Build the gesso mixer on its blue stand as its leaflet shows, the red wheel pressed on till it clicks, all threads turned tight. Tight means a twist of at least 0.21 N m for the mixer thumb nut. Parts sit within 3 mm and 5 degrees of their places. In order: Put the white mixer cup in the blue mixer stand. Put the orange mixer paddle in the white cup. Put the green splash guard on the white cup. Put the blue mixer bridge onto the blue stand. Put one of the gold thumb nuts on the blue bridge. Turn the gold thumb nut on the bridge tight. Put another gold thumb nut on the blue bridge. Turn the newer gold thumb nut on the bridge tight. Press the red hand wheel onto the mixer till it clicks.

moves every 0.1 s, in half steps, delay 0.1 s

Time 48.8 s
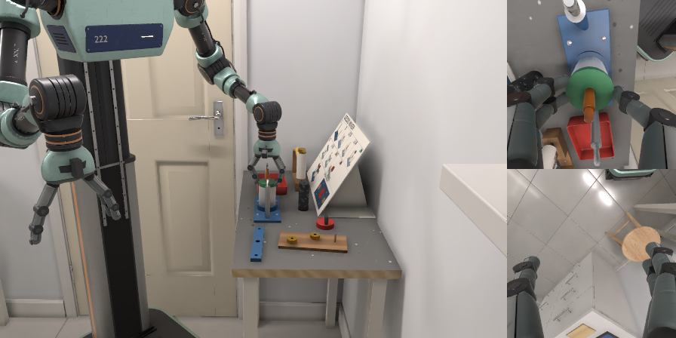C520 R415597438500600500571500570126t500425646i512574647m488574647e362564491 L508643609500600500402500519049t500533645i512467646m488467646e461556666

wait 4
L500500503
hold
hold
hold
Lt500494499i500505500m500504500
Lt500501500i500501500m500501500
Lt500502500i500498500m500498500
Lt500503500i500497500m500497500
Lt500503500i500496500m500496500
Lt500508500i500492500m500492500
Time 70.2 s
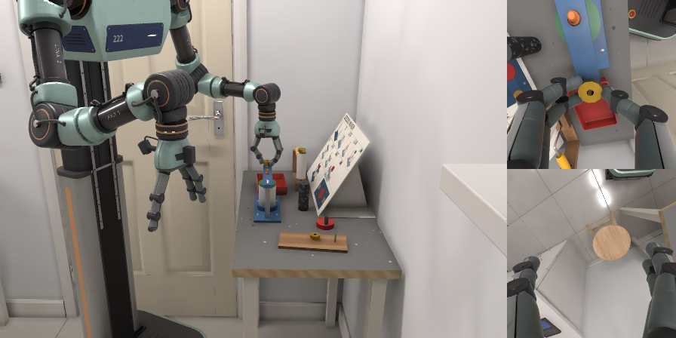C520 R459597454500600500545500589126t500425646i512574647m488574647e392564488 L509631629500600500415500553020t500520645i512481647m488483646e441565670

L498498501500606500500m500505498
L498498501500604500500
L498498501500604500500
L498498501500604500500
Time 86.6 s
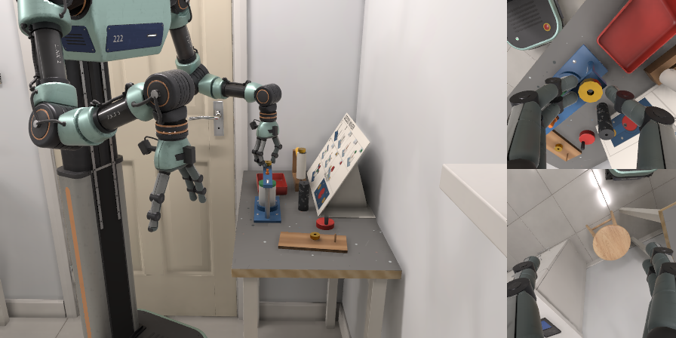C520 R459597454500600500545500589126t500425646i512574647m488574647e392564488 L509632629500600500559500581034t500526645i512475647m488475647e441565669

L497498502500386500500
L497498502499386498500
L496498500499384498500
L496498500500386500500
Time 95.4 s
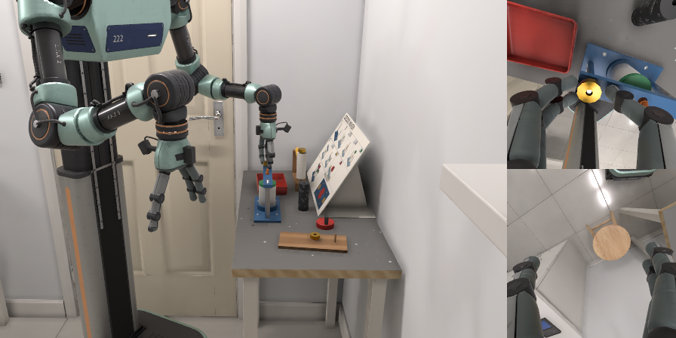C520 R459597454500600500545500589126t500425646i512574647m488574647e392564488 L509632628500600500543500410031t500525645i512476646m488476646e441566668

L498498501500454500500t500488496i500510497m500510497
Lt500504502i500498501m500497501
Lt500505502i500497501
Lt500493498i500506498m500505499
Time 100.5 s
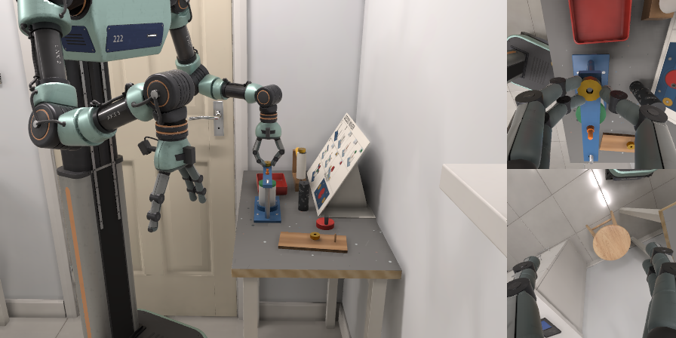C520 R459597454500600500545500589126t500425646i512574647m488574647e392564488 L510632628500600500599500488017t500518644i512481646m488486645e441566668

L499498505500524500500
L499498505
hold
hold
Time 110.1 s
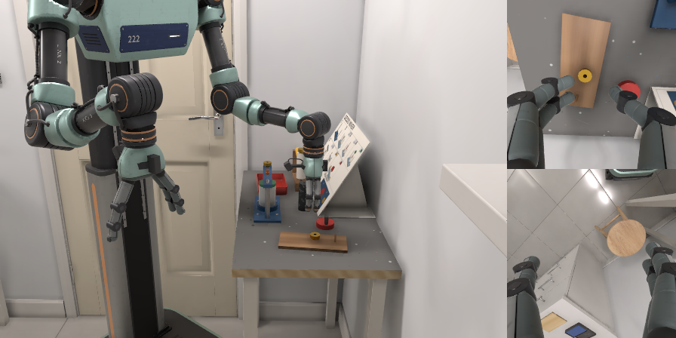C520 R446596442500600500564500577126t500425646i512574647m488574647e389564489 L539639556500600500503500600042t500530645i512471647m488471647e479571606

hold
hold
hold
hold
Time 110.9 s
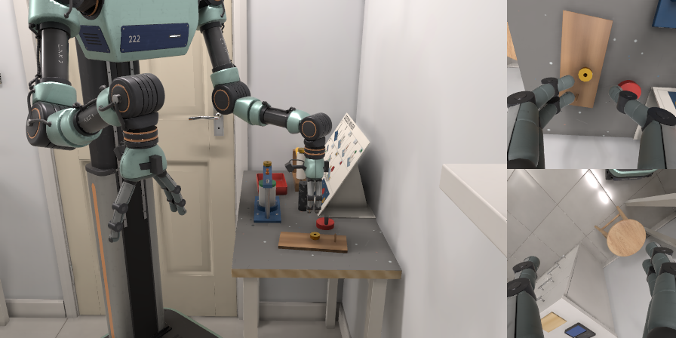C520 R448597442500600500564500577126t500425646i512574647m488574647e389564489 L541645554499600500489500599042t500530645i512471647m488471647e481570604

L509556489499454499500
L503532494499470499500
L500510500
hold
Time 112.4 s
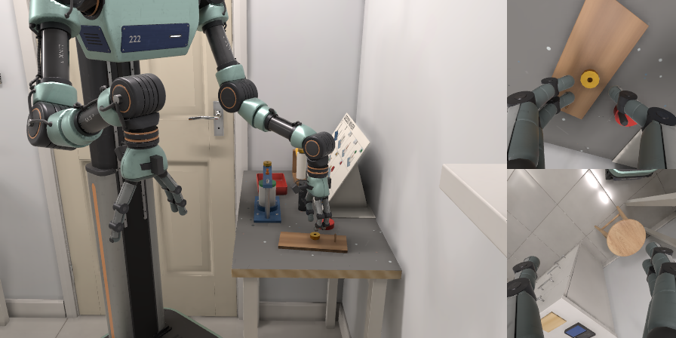C520 R448597442500600500563500577126t500425646i512574647m488574647e389564489 L543655553500600500467500594042t500530645i512471647m488471647e485568600

L499548501i500505500m500505500
L499534501t500496500
L499516501t500497499
Lt500499500
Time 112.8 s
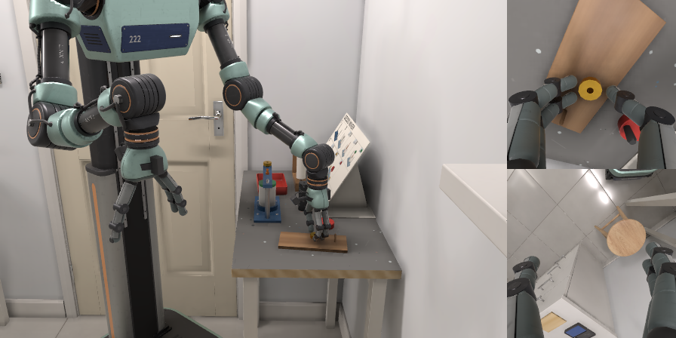C520 R448597441500600500563500577126t500425646i512574647m488574647e389564489 L543663553500600501467500594034t500526645i512475646m488475647e489565597

Lt500495499i500504499m500504499
Lt500492498i500506498m500507498
Lt500488496i500510497m500510497
Lt500498501i500503501m500503501
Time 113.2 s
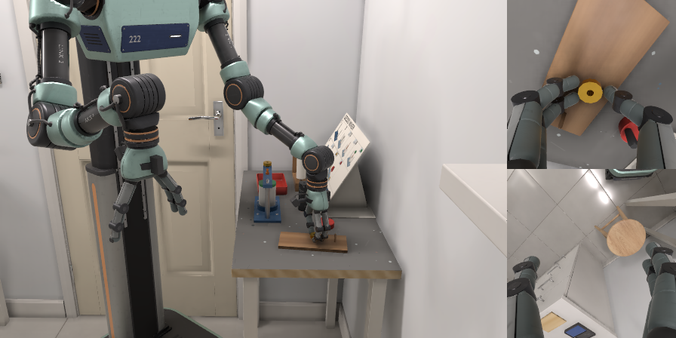C520 R448597442500600500563500577126t500425646i512574647m488574647e389564489 L543663553500600500467500594023t500520644i512480645m488481645e489565597

Lt500502501i500499501m500498501
Lt500497500i500502500m500502500
Lt500490497i500506498m500506498
Lt500488496i500508497m500508497
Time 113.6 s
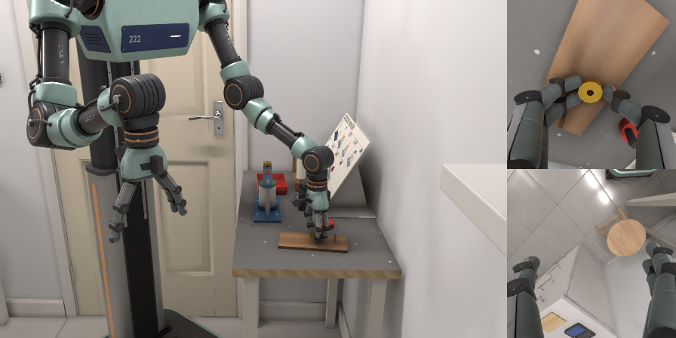C520 R448597441500600500563500577126t500425646i512574647m488574647e389564489 L543663553501600500467500594023t500521645i512480646m488481646e489565597

Lt500488496i500510497m500509497
Li500511497m500509497
hold
hold
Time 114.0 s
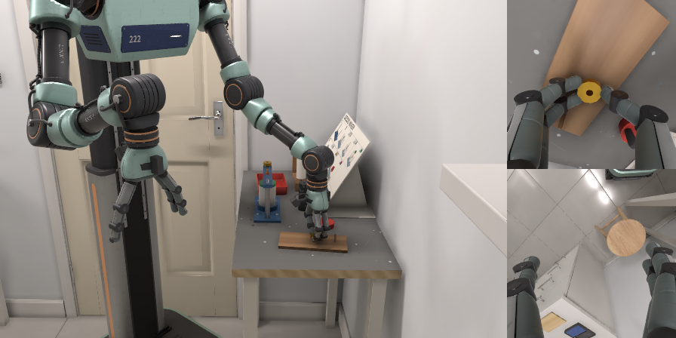C520 R448597441500600500563500577126t500425646i512574647m488574647e389564489 L543663553500600500467500594020t500519644i512481646m488482645e489565597

L498470504500486500500
L493440510500470500500
L481424520500452500500
L470424530500440500500
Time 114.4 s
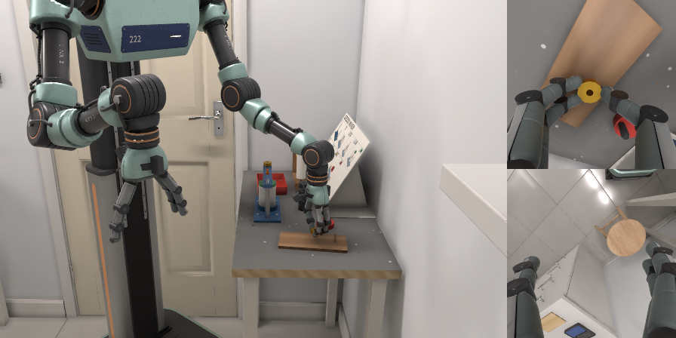C520 R448597441500600500563500577126t500425646i512574647m488574647e389564489 L542655554500600500454500589020t500519644i512481646m488482645e482569602

L464426538500432500500
L459430544500428500500
L455438549499430501500
L451440553499428501500
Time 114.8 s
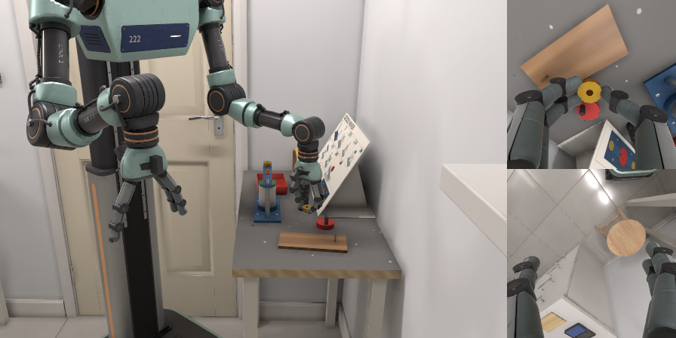C520 R448597442500600500563500577126t500425646i512574647m488574647e389564489 L534640561501600500417501556020t500519644i512481646m488482645e471574613

L448444559501428501500
L448450559501428501500
L447454560500428500500
L444458560500430500500
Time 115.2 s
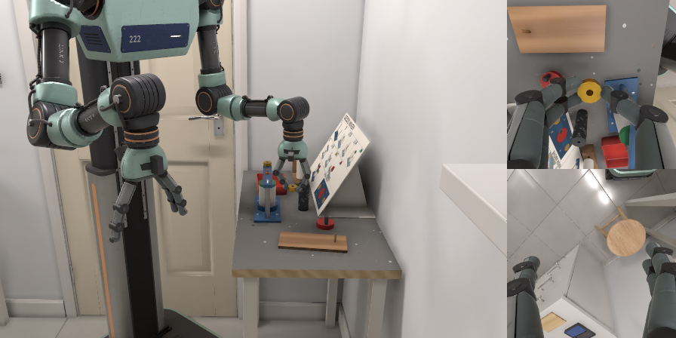C520 R448597442500600500563500577126t500425646i512574647m488574647e389564489 L523629573501600500400501507020t500519644i512481646m488482645e460575626

L441466563501430501500
L441474563500432503500
L447484557499438501500
L454492550500446500500
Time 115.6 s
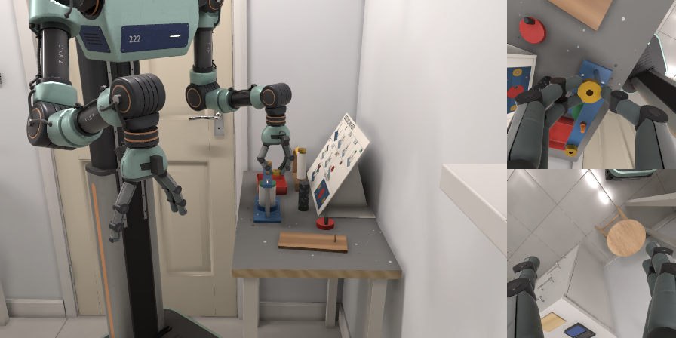C520 R448597442500600500563500577126t500425646i512574647m488574647e389564489 L511622586500600500409500458020t500519644i512481646m488482645e451572640

L473498530501468501500
hold
hold
hold
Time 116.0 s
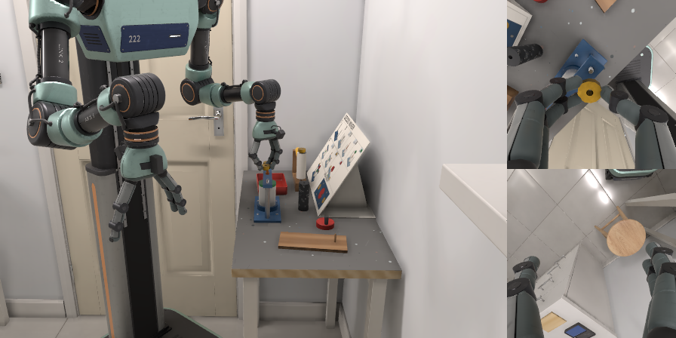C520 R448597442500600500564500577126t500425646i512574647m488574647e389564489 L506622591500600500419500441020t500519644i512481646m488482645e449571644

L503508494
L507518490
L507524490
L503522494
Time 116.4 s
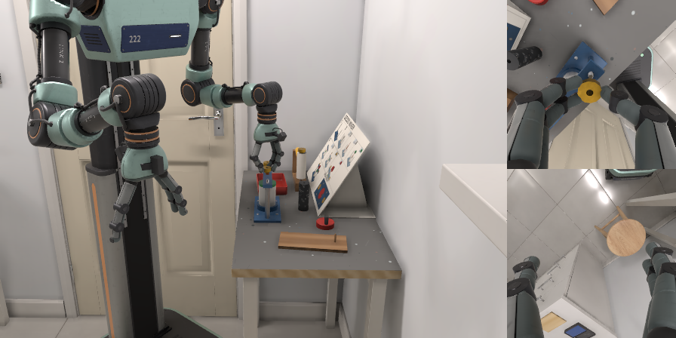C520 R448597442500600500563500577126t500425646i512574647m488574647e389564489 L508625589500600500419500441020t500519644i512481646m488482645e449572642

L500518497
L500514500
L499512501
L499510501499500499500
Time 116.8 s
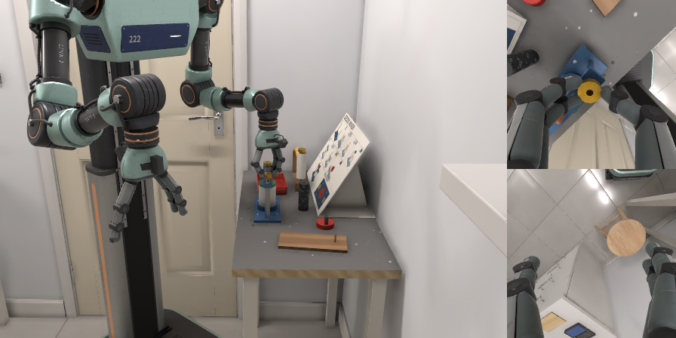C520 R448597441500600500563500577126t500425646i512574647m488574647e389564489 L508629588499600500419500441020t500519644i512481646m488482645e449572641

L499510501
L500510503
hold
hold
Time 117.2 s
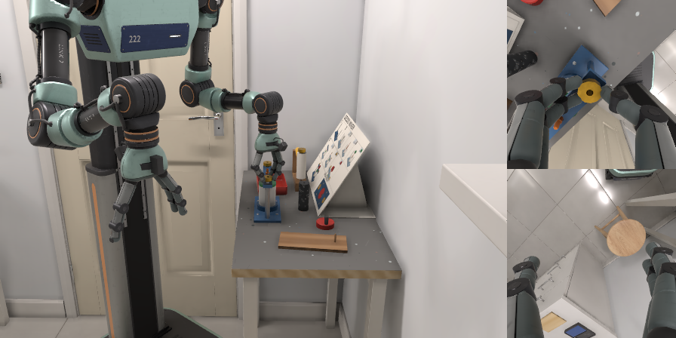C520 R448597442500600500563500577126t500425646i512574647m488574647e389564489 L508631588500600500419500441020t500519644i512481646m488482645e448572641

hold
hold
L499500501500544500500
L499500501500586500500
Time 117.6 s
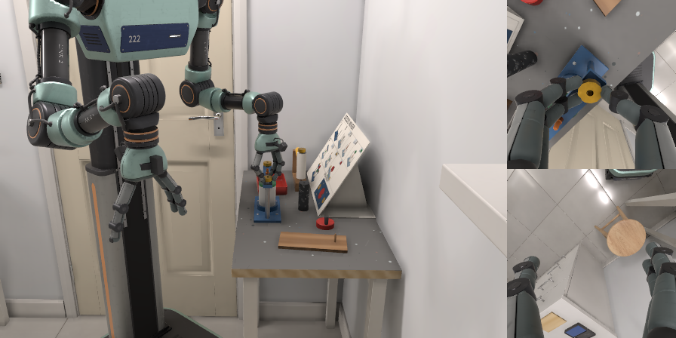C520 R448597442500600500563500577126t500425646i512574647m488574647e389564489 L508631588500600500413500451020t500519644i512481646m488482645e448572641

L498500504500606500500
L498500504500606500500
L500500503500606500500
L500500503500608500500
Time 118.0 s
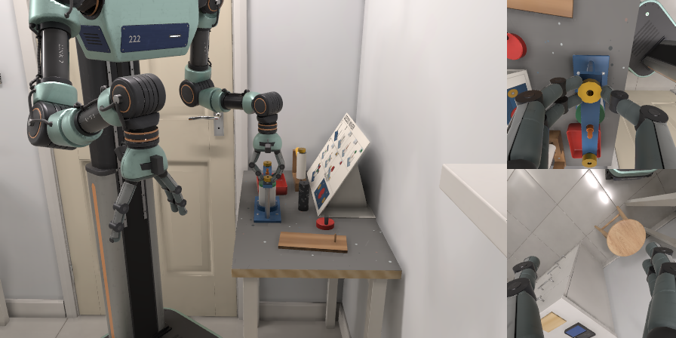C520 R448597442500600500563500577126t500425646i512574647m488574647e389564489 L508631589500600500403500525020t500519644i512481646m488482645e448572641

L500500503500608500500
L500500503500610500500
L500500503500608500500
L500500503500608500500
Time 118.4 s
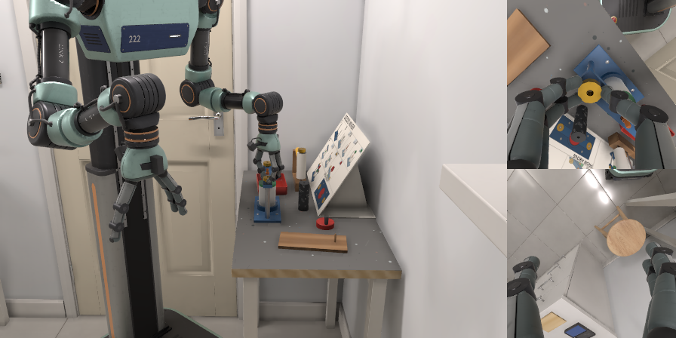C520 R448597442500600500563500577126t500425646i512574647m488574647e389564489 L508631589500600500458500591020t500519644i512481646m488482645e448572642

L500500503500608500500
L500500503500608500500
L500500503500608500500
L500500503500608500500
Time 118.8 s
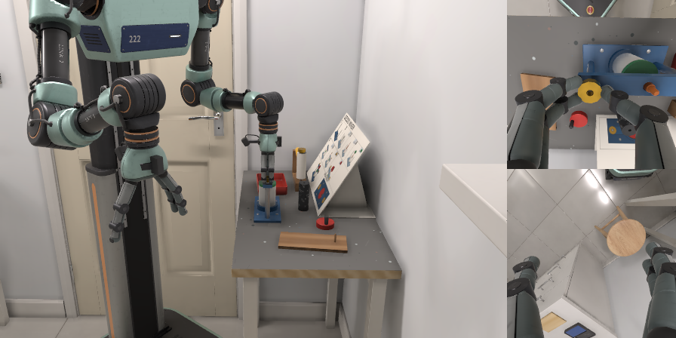C520 R448597441500600500563500577126t500425646i512574647m488574647e389564489 L508631589500600500525500597020t500519644i512481646m488482645e449572642

L501500501500608500500
L501500501500606500500
L501500501500608500500
L500500500500606500500m500507498
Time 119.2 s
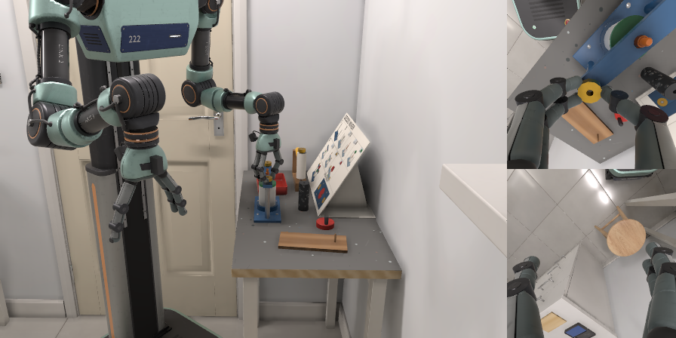C520 R448597441500600500563500577126t500425646i512574647m488574647e389564489 L509631589499600500591501542020t500519644i512481646m488482645e450572642

L500500500499608499500
L499500501499606499500t500491497i500508497m500505499
L499500501500610500500t500497499i500503499m500502499
L499500501500600500500t500501500i500499500m500499500
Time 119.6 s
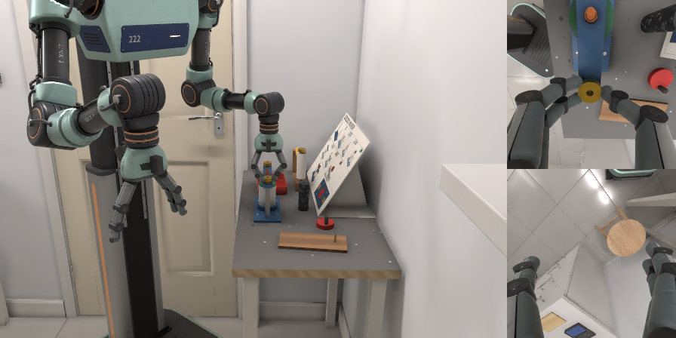C520 R448597442500600500563500577126t500425646i512574647m488574647e389564489 L509631588500600500597500476021t500519645i512481646m488482646e449572641

L499500501500564500500t500502500i500498500m500498500
L500500503t500503500i500497500m500497500
L500500503500504500500t500503500i500497500m500497500
hold
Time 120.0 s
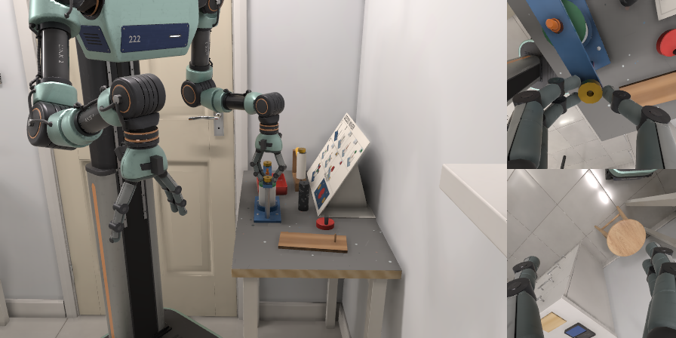C520 R448597442500600500563500577126t500425646i512574647m488574647e389564489 L509632588499600500586501449027t500522645i512478646m488479646e450572641

L500498500i500498500m500498500
L500498500499492499500t500502500m500498500
L499498501500454500500t500502501m500498501
L498498504500412500500m500498501
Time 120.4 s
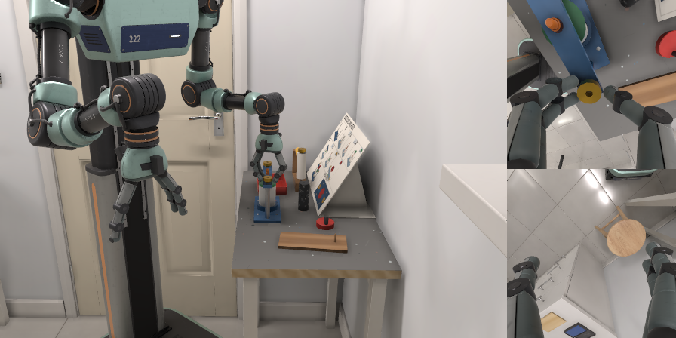C520 R448597442500600500563500577126t500425646i512574647m488574647e389564489 L509632588500600500592500461031t500524645i512476646m488477646e449572641

L498498504500390500500
L498498504500384500500t500501500i500499500m500499500
L500498503500384500500
L499498501500388500500
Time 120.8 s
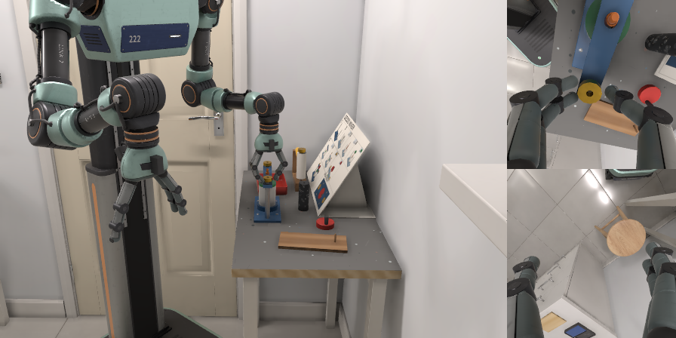C520 R448597442500600500563500577126t500425646i512574647m488574647e389564489 L509631589500600500587500550033t500526645i512475646m488475646e450572642

L497500503500388500500
L497500503500384500500
L497498503500384500500
L497498503500384500500
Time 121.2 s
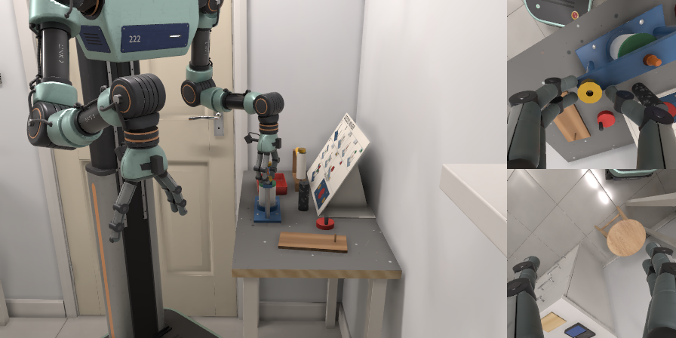C520 R448597442500600500563500577126t500425646i512574647m488574647e389564489 L508631589500600500532500595034t500526645i512475646m488475646e449572642

L497498503500384500500
L497498500500386500500
L497498500500388500500
L497498500500388500500
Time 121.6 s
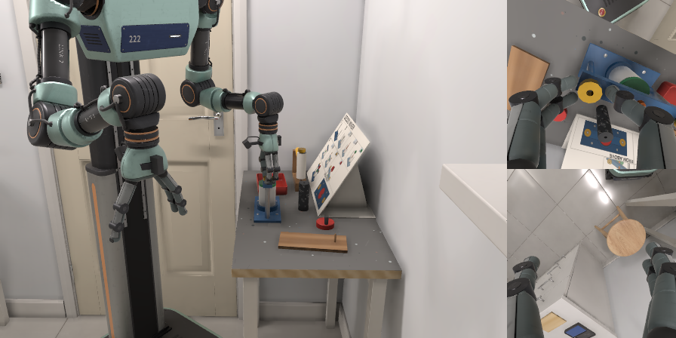C520 R448597442500600500563500577126t500425646i512574647m488574647e389564489 L508631589500600500450500587034t500526645i512475646m488475646e449572642

L499498501500388500500
L499500501499386499500
L499500499499386499500
L497498500500384500500
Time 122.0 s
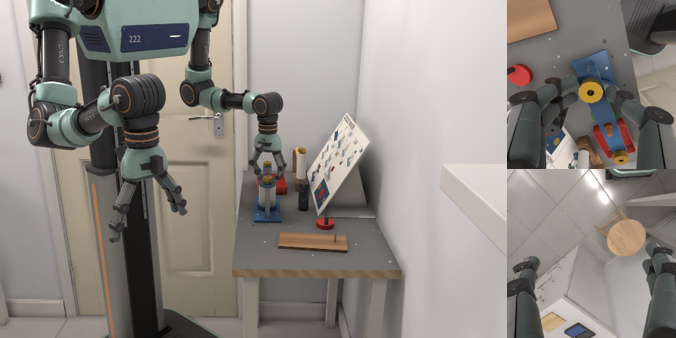C520 R448597442500600500563500577126t500425646i512574647m488574647e389564489 L508631588500600500401500512034t500526645i512475646m488475646e448572641

L500498500500388500500
L500498500500386500500
L500498500500386500500
L500498500500386500500
